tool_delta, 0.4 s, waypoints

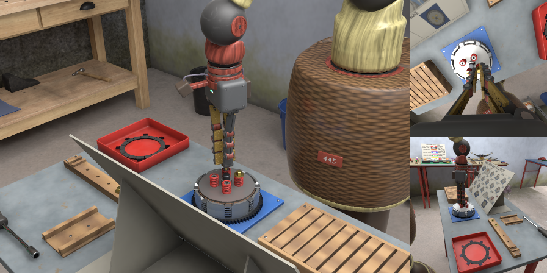R 25 514 837, 0 100 1, -35 -1 94, 6. Camera 620, -2 49 87, 100 3 0

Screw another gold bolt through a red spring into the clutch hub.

R500500504500500500494
